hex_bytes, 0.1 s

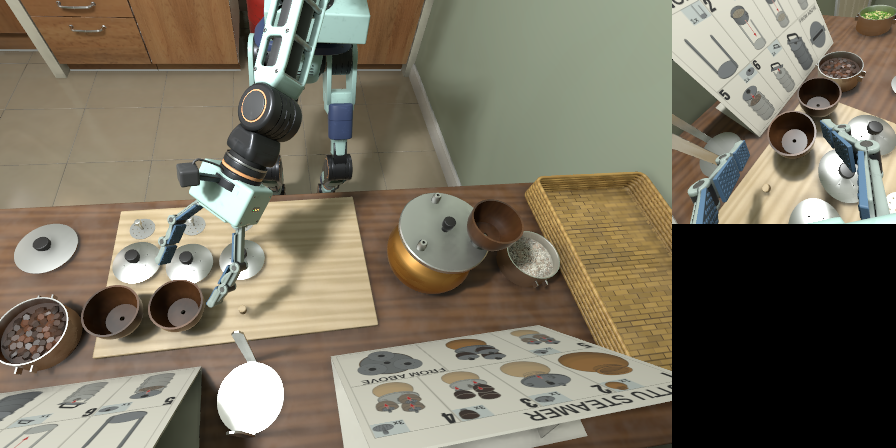R -181 546 230, -43 68 -59, -81 0 58, 102. Camera 684, 8 85 53, 100 -9 0

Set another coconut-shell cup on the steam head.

80A81F8237F37FE81042D
